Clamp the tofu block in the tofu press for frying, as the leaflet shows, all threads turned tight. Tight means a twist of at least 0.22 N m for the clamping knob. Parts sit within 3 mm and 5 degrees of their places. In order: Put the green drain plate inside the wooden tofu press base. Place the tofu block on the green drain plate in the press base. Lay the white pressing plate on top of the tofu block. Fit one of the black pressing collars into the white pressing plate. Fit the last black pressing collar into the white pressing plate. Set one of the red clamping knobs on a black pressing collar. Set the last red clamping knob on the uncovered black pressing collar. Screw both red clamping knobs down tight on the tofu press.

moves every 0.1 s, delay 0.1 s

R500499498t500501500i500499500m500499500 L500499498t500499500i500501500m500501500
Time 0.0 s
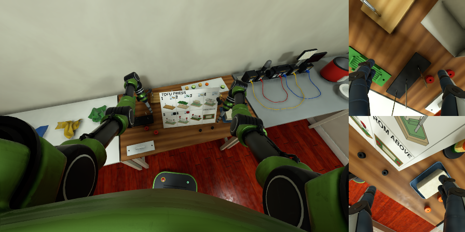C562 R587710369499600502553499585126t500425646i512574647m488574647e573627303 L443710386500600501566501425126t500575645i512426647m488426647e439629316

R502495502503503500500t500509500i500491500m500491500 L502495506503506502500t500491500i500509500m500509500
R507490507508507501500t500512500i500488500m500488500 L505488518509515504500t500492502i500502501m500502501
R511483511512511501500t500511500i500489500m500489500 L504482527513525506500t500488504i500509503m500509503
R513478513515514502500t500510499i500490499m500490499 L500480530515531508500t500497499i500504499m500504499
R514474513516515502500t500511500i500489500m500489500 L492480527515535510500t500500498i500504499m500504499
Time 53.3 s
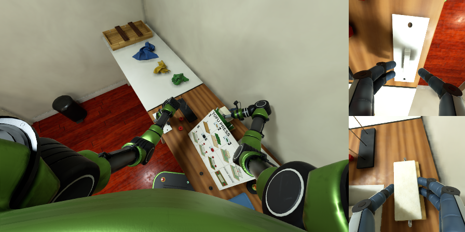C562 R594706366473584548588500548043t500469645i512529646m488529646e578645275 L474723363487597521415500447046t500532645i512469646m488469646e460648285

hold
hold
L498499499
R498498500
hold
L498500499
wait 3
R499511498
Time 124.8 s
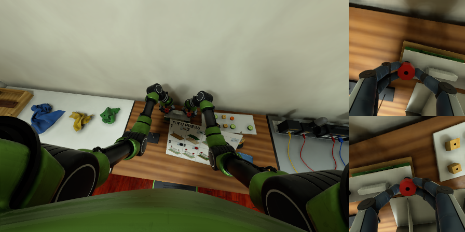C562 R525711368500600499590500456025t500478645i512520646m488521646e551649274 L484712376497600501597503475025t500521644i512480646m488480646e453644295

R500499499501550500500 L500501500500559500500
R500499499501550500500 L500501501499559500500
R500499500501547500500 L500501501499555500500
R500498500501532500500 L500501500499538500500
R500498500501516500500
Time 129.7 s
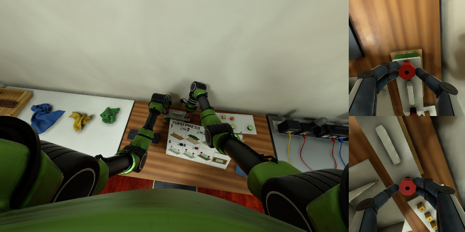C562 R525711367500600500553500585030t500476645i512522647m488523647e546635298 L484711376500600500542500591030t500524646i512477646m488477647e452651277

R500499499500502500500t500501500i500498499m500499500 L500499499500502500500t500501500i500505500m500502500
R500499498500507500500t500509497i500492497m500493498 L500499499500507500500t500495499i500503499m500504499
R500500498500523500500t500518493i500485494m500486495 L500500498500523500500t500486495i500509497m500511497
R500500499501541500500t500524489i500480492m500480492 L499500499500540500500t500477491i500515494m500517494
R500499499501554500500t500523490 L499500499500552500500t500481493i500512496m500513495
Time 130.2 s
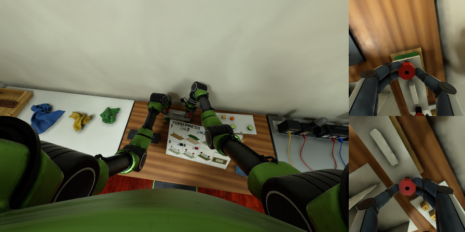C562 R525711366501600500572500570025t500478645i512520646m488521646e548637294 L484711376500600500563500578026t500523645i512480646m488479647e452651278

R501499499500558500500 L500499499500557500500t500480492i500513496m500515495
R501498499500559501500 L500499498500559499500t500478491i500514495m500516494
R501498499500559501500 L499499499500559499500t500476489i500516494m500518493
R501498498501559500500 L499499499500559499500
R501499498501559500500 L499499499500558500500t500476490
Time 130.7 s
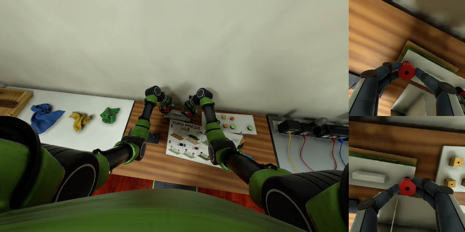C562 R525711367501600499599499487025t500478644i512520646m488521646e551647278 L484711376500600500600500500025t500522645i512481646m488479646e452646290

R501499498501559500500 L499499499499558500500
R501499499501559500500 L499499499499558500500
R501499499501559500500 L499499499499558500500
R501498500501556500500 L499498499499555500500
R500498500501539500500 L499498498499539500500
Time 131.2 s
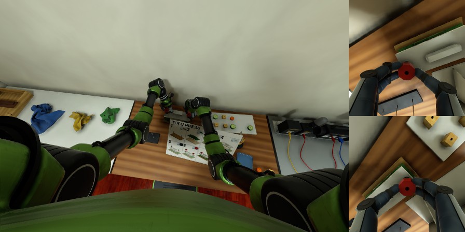C562 R526711367500600499551499414025t500478644i512519646m488521646e550651266 L484711376500600500563500422025t500522645i512481646m488479646e456636306

hold
R500498500501506499500
R500498499501501499500t500520492i500483494m500483494
Rt500516495i500487496m500487496
Rt500512496i500490497m500490497 Lt500482493i500512496m500514495
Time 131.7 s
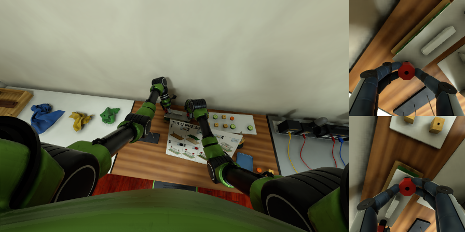C562 R525711367500600500535500406026t500478645i512520647m488521646e549652265 L484711376500600500549500413025t500522645i512481646m488479646e457634309

Rt500504499i500496499m500496499 Lt500494498i500504499m500505499
R500499499500499500500t500499500i500501500m500501500 Lt500501500i500499500m500499500
R500499499500498500500t500498500i500502500m500502500 L499499499500498500500t500502500i500498500m500498500
R501499498500493500500t500497500i500503500m500503500 L500499498500493500500t500503500i500497500m500497500
R501499498500477500500t500496500i500504500m500504500 L500499499500477500500t500504500i500496500m500496500
R501499498500459500500t500494500i500508500m500506500 L500499498500460500500t500506500i500492500m500494500
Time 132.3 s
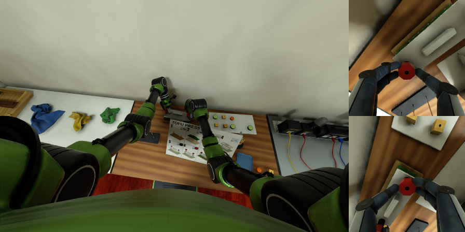C562 R526711367500600500545499411033t500474645i512523647m488525647e549652265 L484711376500600500558500418033t500526645i512477646m488476647e457635308

R500499499500447500500t500494500i500506500 L499499499500447500500t500504500i500492500
R500499500500443500500m500503500 L500499498500443500500i500495500
R500499500500441501500t500499501 L500499498501442500500
R500499500500441501500 L500499498501442500500m500499500
R500499500500441501500 L500499498501442499500
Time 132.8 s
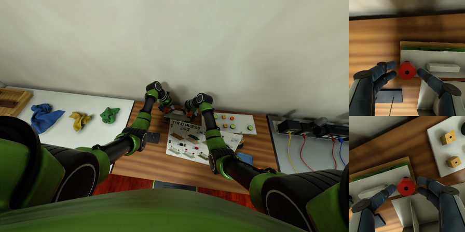C562 R526711366501600499597499476043t500469646i512529647m488529647e551648276 L484711376499600500600501490042t500530645i512470646m488471647e452645293

R500499500501442501500 L501499498501442499500
R500499500500442500500 L500499498500443499500
R500499499500442500500 L500499498500443500500
R500498499500441500500 L501499499501443500500
R500498499499445500500 L501500499501445500500
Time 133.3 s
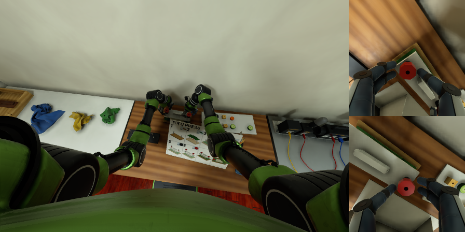C562 R526711367500600501579499562043t500469646i512529647m488529647e549639292 L484711376500600499570501572043t500530645i512470646m488471647e452651279

R499498499499462500500 L502499499501462500500
R499499498499481500500 L502498499501481500500
L501499499
hold
hold
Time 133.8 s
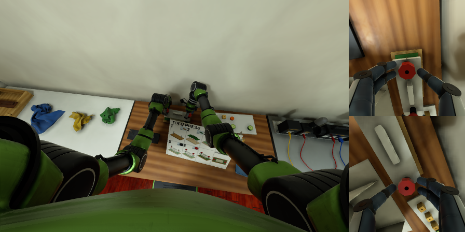C562 R526711367500600500553500585043t500469646i512529647m488529647e546635298 L484711376500600500542500591043t500530645i512470646m488471647e452652276

hold
hold
hold
R499499499
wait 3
R500498498t500505500i500495500m500496500 Lt500497500i500504500m500504500
R499498498t500506500m500495500 L499499499t500496500m500505500
R499498498t500506500i500494500m500495500 Li500504500m500505500
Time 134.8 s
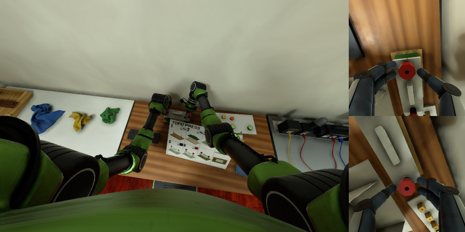C562 R525711367500600500553500585039t500471646i512527647m488528647e546635298 L484711376500600500542500591040t500529645i512472646m488472647e452651276

Rt500506500i500494500m500495500 Lt500496500i500504500m500505500
Rt500506500i500494500m500495500 Lt500496500i500504500m500505500
R500499498500501500500t500506500i500494500m500495500 L500499499500501500500t500501500i500504500m500505500
R500499498500502500500t500505498i500496499m500496499 L500499499500502500500i500504500m500505500
R500499498500507500500t500514494i500489496m500490496 L500499499500506500500t500502500i500504500m500501500
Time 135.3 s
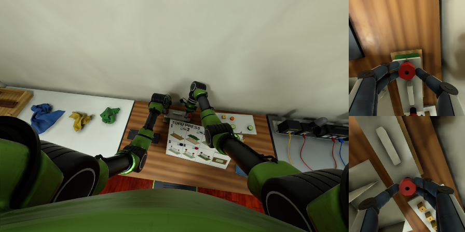C562 R525711366500600500554500584028t500477647i512522647m488523647e546635297 L484711376500600500543500590031t500526645i512478646m488479647e452651276

R500499499501523500500t500523490i500483493m500483494 L500500499500522500500i500504501
R501499499501541500500t500524489i500480492m500481493 L500500499500540500500i500504501m500499500
R501499499500553500500t500524489m500480493 L500499499500553499500i500499500m500501500
R501499499500558501500m500481493 L501498499500557499500t500491498i500506498m500508498
R501498499500559501500 L501499500500558499500t500481494i500513494m500515495
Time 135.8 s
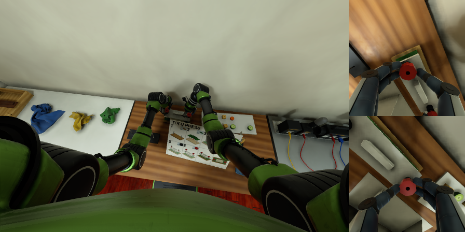C562 R525711367501600500588499548025t500479645i512521647m488522646e550642288 L484711376500600499581501559031t500528645i512480647m488479647e452650282

R501498498500559501500t500523490 L501499500500558499500t500476491i500518493m500519493
R501498498500559500500 L501498499500558499500
R501498498501559500500 L500498499501558499500t500478491i500518493m500520492
R500498498501559500500 L500498499500558500500
R500498498501559500500 L500498499500558500500
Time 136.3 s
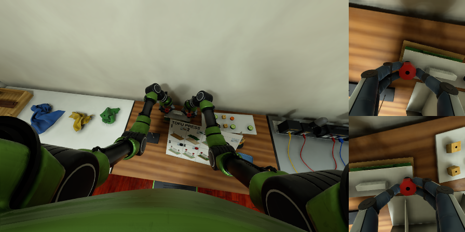C562 R525711366501600499591499460025t500479645i512521647m488522646e551649272 L484712375500600500596500474025t500524644i512482646m488482646e453643297

R500498499501559500500 L500498499500558500500m500519493
R500498500502555500500 L500498498500554499500
R499498500502538500500 L500498498499538500500
R499498500502519500500
hold
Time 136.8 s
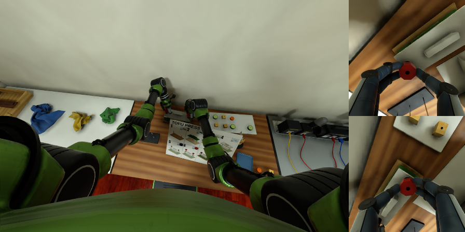C562 R525711366500600500537500407025t500480645i512521647m488522646e549652265 L484712376500600500551500414025t500524644i512482646m488482646e457634309

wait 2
Rt500517493i500485495m500485495 Lt500483494i500513495m500515494
R499498499500499500500t500506498i500495499m500495499 Lt500494499i500505499m500505499
R499498498500498500500t500499500i500501500m500501500 L501498498500498499500t500501500i500499500m500499500
R500498498500493500500t500498500i500502500m500502500 L501498498500493499500t500502500i500498500m500498500
R500499497500477500500t500497500i500503500m500503500 L501499498500477500500t500503500i500497500m500497500
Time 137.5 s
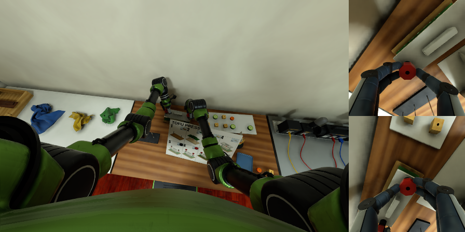C562 R526711366500600500536500407028t500478645i512522647m488524647e549652265 L484711376500600500551500414028t500525645i512480646m488479647e457634308

R500499497499459500500t500496500i500504500m500504500 L500499498500460500500t500504500i500497500m500497500
R500500498500447500500t500493500i500507500m500506500 L499499498500448500500t500506501i500491500m500492500
R500499499500443501500t500493500i500505500m500504500 L499499498500443500500t500503501i500490500
R500499500500442501500t500494500 L500499498500442500500i500493500
R500499500500442501500t500498500 L500499498501442499500i500497500m500498500
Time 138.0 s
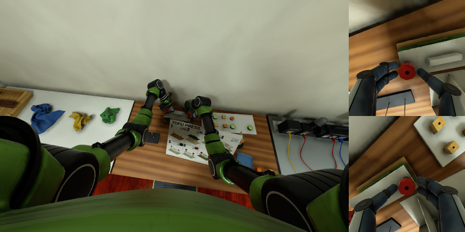C562 R526711366501600500586499450042t500470645i512529647m488529647e551649272 L484711376499600499593500464042t500531645i512471646m488472647e453643296

R500499500500441501500 L500499498501442499500
R500499500500442501500t500501500 L500499498501443500500i500501500
R500498500500442500500 L501499498500443500500
R500499499500442500500 L501499498500443500500
R500499499500442500500 L501499499501442500500
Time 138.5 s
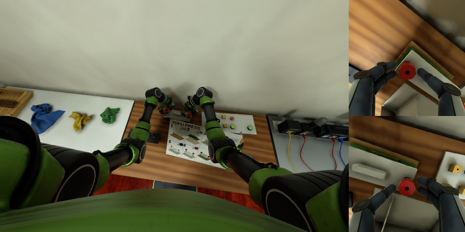C562 R526711366500600501593499537043t500469645i512529647m488529647e550641288 L484711376500600499586501551043t500530646i512470646m488470647e451650281

R500499499499445500500 L501499499501446500500
R499498499499462500500 L501499499502462499500
hold
R500499499500495500500
hold
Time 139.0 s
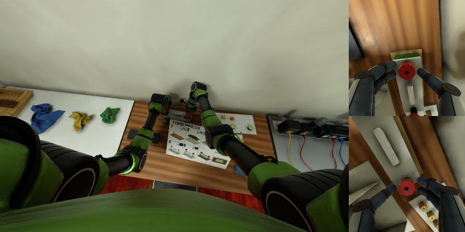C562 R525711366500600500555500583043t500469645i512529647m488529647e547635297 L484711376501600501543499591043t500530646i512471646m488470647e452652276

hold
hold
hold
R500499498t500505500i500494499m500495500 L500499500t500495500i500505500m500506500
R499499497
Ri500494500m500495500 Lt500495500i500505500
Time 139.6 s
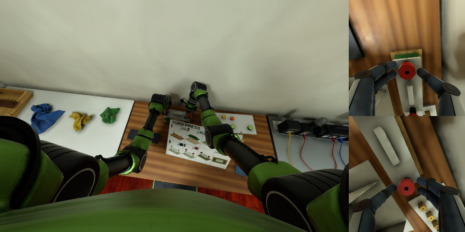C562 R526711366500600500555500583037t500472645i512526646m488527647e547635297 L484711376500600501543499591036t500527646i512474646m488474647e452652276

Rt500504500i500495500m500495500 Lt500495500i500505500m500506500
Rt500504500i500496500m500495500 Lt500495500i500505500m500506500
R500499498500501500500t500504500i500495500m500495500 Lt500500499i500505500m500506500
R500499498500502500500t500499500i500499500m500495500 L500500498499502500500t500501499i500505500m500501499
R500499498500507500500t500505499i500496499m500496499 L500500498499507500500t500495498i500502499m500504498
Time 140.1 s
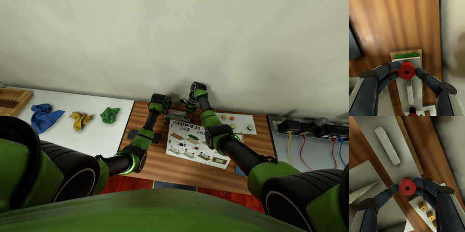C562 R525711366500600500556500583029t500476645i512522647m488522647e547636296 L484711376500600500543500590030t500526645i512479647m488479647e452652276

R501500499500523500500t500514495i500489496m500489496 L500499499500523500500t500484495i500508497m500511496
R501500499500540500500t500523491i500482493m500483493 L500499499500541501500t500475491i500514494m500517494
R501499499500553500500t500523490i500481493m500482493 L500499499500554500500t500474489i500517493m500519493
R500499499501557500500t500523490m500482493 L500499499500558500500i500516494
R501499499501558500500i500481493 L500499499500559499500t500476490
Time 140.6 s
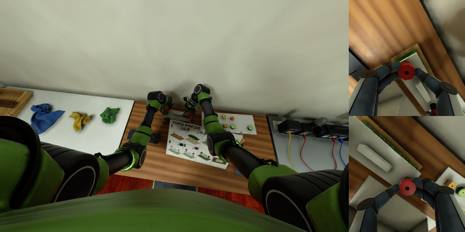C562 R525711366501600500592499538025t500478644i512521646m488520646e550642287 L484712376499600499586501551025t500523644i512481646m488480646e452650282

R501498499501559501500 L500499499500560499500m500519493
R501498499500559501500 L500498499500560499500i500516494
R501499499500559500500 L500498499500560499500
R501499499501558500500 L499499499500559500500
R501498499501558500500 L499499499500559500500
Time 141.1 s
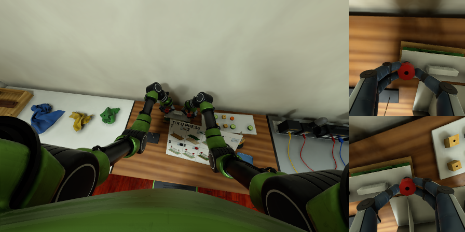C562 R526711366501600499587499451025t500478644i512520646m488520646e551650272 L485712376500600500593500462025t500523644i512481646m488480646e453642297

R500498499501558500500 L499498500499560500500
R500498500501555500500 L500498500499556500500
R500498501502538500500 L500498499499539500500
R500498501502519499500 L500498499499520500500
hold
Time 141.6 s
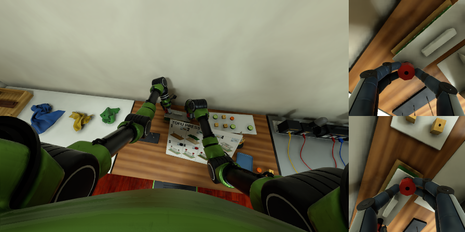C562 R526711366500600500536500407025t500478644i512521646m488520646e549652265 L484712376500600500546500411025t500523644i512481646m488480646e458633309

hold
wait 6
Rt500512496i500490497m500491497 Lt500488496i500509497m500510497
Rt500501500i500499500m500499500 L500497499500499500500t500499500i500501500m500501500
R500498499500498500500t500498500i500501500m500501500 L500497498500498500500t500501500i500499500m500499500
R501499498500493500500t500497500i500502500m500502500 L500498498500493500500t500502500i500497500m500497500
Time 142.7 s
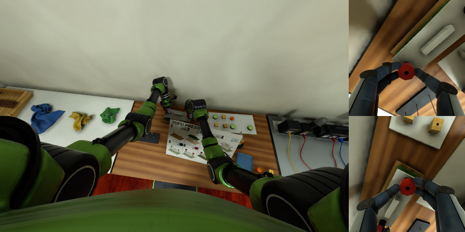C562 R525711366501600500535500406028t500477645i512522647m488522647e549652265 L484711376500600499546500411028t500524645i512480646m488479647e458633310

R501499498500477500500t500496500i500503500m500503500 L500499498501477500500t500503500i500496500m500496500
R501500498500460500500t500494500i500506499m500507499 L500499498501459500500t500506500i500493500m500493500
R501500498500447501500i500506500m500507500 L500499498500446500500i500493500
R500499499500443501500t500497501i500504500m500505500 L499499498500442499500t500503501
R500498500500441501500 L500499498500441499500
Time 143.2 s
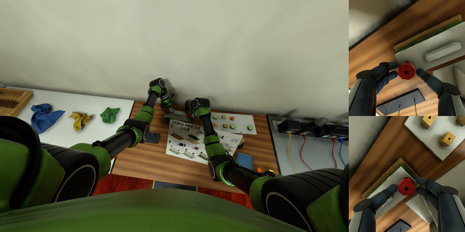C562 R526711366501600499576499435041t500471645i512528646m488528646e551650270 L485711376499600500583501445041t500530645i512473646m488472647e454641300

R500499500500441500500 L500500498500441499500i500499501
R500499500500441501500t500499500 L500499499500441500500
R500499500500442501500 L500499498500441500500
R500499500500442501500 L500499498501441500500
R500499499500442500500 L501499498501441500500
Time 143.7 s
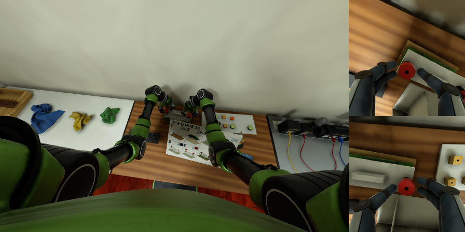C562 R526711366500600500598500520043t500469645i512529646m488529646e550643285 L484711376499600499594501533043t500530646i512471647m488471647e452649284

R500499499500442500500 L501499498501441500500
R499498499500445500500 L501499499501445500500
R499498499499462500500 L501499499501462499500
R499498498499481500500 L501499500501481499500
hold
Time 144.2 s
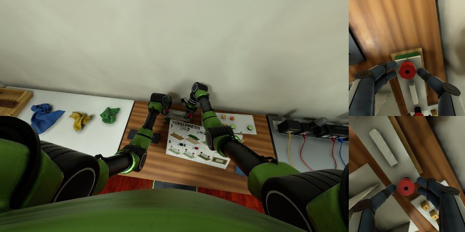C562 R526711366500600500556500583043t500469645i512529646m488529646e547635297 L484711376500600500544500590043t500530646i512471647m488471647e452652276

hold
hold
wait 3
L500500498
hold
hold
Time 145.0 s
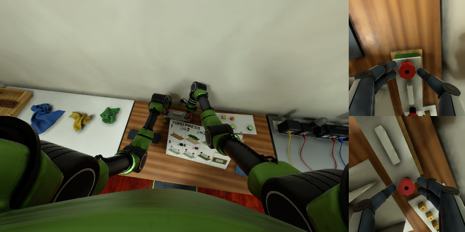C562 R526711366500600500554500584043t500469645i512529646m488529646e547635297 L485711375500600500542500591043t500530646i512471647m488471647e452652276

hold
R500500498t500504500i500496500m500496500 L500500500t500495500i500505500m500505500
R499500498t500505500i500495500 Lt500494500i500506500
Rm500495500 Lt500494500m500505500
Rt500505500i500495500m500496500 Lt500494500i500506500m500505500
Rt500505500i500495500m500496500 Lt500500499i500506500m500505500
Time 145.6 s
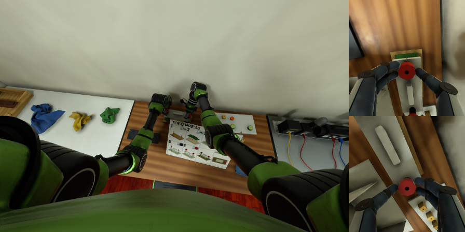C562 R525711366500600500554500584033t500474645i512524646m488525646e547635297 L485712376500600500542500591032t500525646i512477647m488476647e452651276

Rt500499500m500496500 Li500506500m500505500
R500499498501502500500t500499500i500495500m500496500 L500499498500502500500i500501500m500505500
R500499499500507500500i500501500m500496500 L500499499500507500500m500505500
R500500499500523500500t500505499i500497499m500497499 L500499499500523500500i500502499m500501500
R501500499500541500500t500515496i500490497m500490497 L500499499500541501500t500491498i500510497m500506498
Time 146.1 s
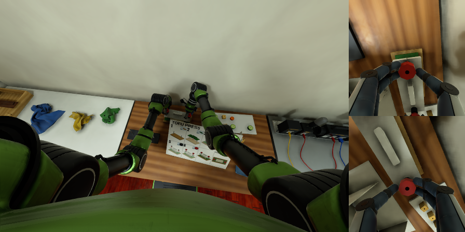C562 R525711366500600500563500578030t500474645i512521647m488522647e547636296 L485712375500600499551500586030t500526645i512479647m488481647e452651277

R501500498500553500500t500523491i500483494m500484494 L500499500500553500500t500483494i500516494m500512495
R500499498500557500500t500524490i500483494m500482493 L500499501501558499500t500476490i500521492m500518492
R500499499500558500500i500483494m500480493 L500499501501559499500t500477491m500517493
R500498499501558501500 L500498500501560499500i500521492
R501498499501558501500 L500498500500560499500
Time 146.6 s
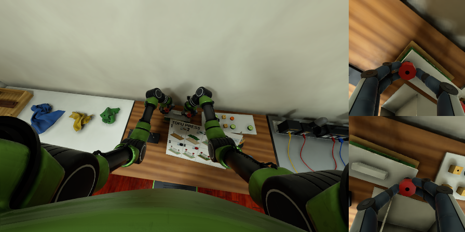C562 R525711366501600499600499504025t500478644i512518646m488521646e551646281 L484712375499600500599501517025t500523644i512480647m488483646e452648287

R500498499501559501500 L501498500499559499500
R500499499501559500500 L501498500499559499500
R500498499501558500500 L501498500499559500500
R499498500501558500500 L501498499500560500500
R499498500501555500500 L501498499499556500500
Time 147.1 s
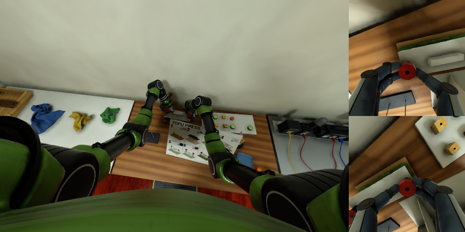C562 R526712366501600498565498424025t500478644i512518646m488521646e550651268 L484712376500600501574501432025t500523644i512480647m488483646e455638304

R499498501502538500500 L502498498499539499500
R498498501502519500500 L502497498499520500500
hold
Ri500482493m500479492
hold
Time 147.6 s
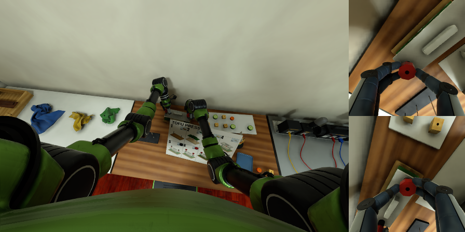C562 R526712366500600499536499407025t500479644i512519646m488521646e549652265 L484712376500600500546500411025t500523644i512480647m488483646e458633309

Rt500516494i500486495m500484495 Lt500484494i500517494m500513495
Rt500506499i500495499m500494499 L502498498t500494499i500506499m500505499
R499498500501499500500t500499500i500501500m500501500 L502498498499499500500t500501500i500499500m500499500
R499498499501498500500t500498500i500502500m500502500 L502498498499498500500t500502500i500498500m500498500
R500499498501493500500t500497500i500502500m500503500 L502499498500493500500t500503500i500497500m500497500
R500499498500477500500t500496500i500503500m500503500 L501499498500477500500t500504500i500497500m500497500
R501500498500459500500t500492501i500508500m500506500 L501499498500459500500t500507500i500492499m500491499
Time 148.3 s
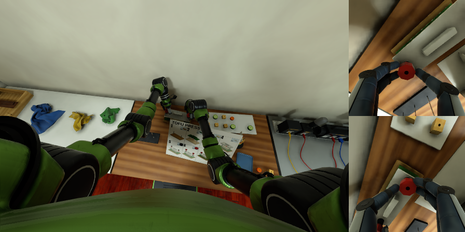C562 R526711366500600500545500411032t500475645i512523647m488525647e550652265 L485712376500600500555500417032t500526644i512476647m488478647e457635308

R501499499500447500500t500491501m500504500 L500499498500447500500t500504501i500494500m500490500
R500499500500443500500t500495501i500505500 L499499498500442500500m500493500
R499498500500442500500t500499500 L499499498500441500500i500499500m500497500
R500499500500442501500t500502500 L500499498501441499500
R500499500500442501500 L500499498501441499500m500501500
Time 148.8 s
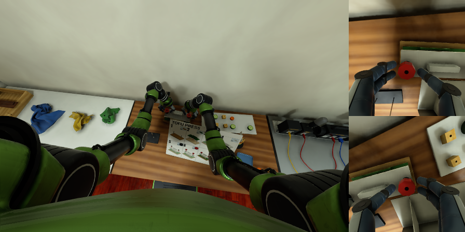C562 R526711366501600500597499476044t500468646i512529647m488529647e551648275 L485712376499600500599500488043t500530645i512471647m488470646e452645293

R501499500500442501500t500501500 L500499498501442500500
R500499500500442501500 L500499498500442500500
R500499499500443500500 L501500498500442500500
R499499499500443500500 L501499499501441500500
R499498499500446500500 L501499499501445500500
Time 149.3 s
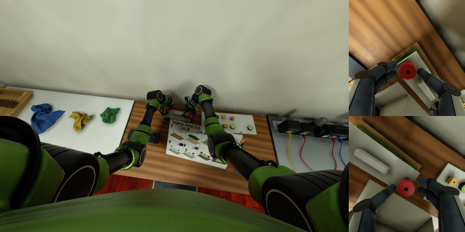C562 R526712366500600501580499561043t500469646i512529647m488529647e549640291 L484712375499600499570501571043t500530645i512471647m488471646e452651279

R499498499499462500500 L501498500502462499500
R500498498499481500500 L501499499501481499500
hold
hold
R500499499 L501499499
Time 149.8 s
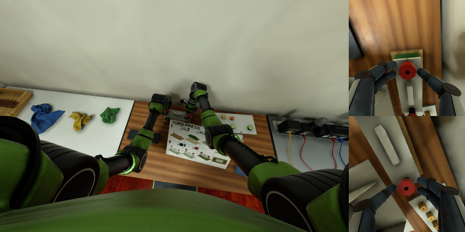C562 R526711366500600500555500584043t500469646i512529647m488529647e547635297 L485712376501600500542500591043t500530645i512471647m488471646e453652276

Rt500504500i500495500m500495500 Lt500496500i500505500m500504500
R499499498t500505500m500494500 Lt500495500m500505500
R499499497t500505500i500495500 Li500506500
Rt500505500i500495500m500494500 Lt500495500i500506500m500505500
Rt500505500i500495500m500494500 Lt500495500i500506500m500505500
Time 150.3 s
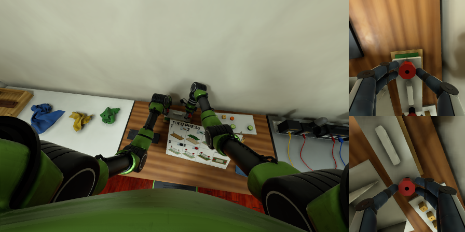C562 R525711365500600500555500583032t500475646i512524647m488523647e547636296 L485712376500600500542500591033t500526645i512477647m488476646e453651276

Rt500505500i500495500m500497500 L500499499t500500501i500506500
R500500498500501500500t500500499i500495500m500499499 Lt500501500i500501500m500505500
R500500498500502500500t500505498i500496499m500494498 L500499499500502500500i500500499m500505500
R500500498500507500500t500514495i500490496m500486495 L500499499500507500500
R500499498500523500500t500522492i500484494m500481494 L500500499500523500500t500495498i500505498m500502499
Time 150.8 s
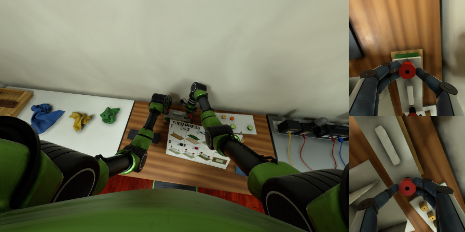C562 R525711365500600500558500582027t500477645i512521647m488522647e547636296 L485712376500600500545500589030t500526646i512477647m488481647e452651277

R501499499500540500500t500524490i500481493m500478492 L499500499500541500500t500487496i500511497m500507497
R501499499500553500500 L499499500500554500500t500483494i500514496m500511496
R501499499500557500500t500521492i500484494m500481494 L499499500501559500500t500482494i500515496m500512496
R501499499501559500500t500523490i500482493m500480492 L500499500501560499500t500480493i500516495m500513495
R501499499501559500500 L500498500500560499500t500478492i500517494m500515495
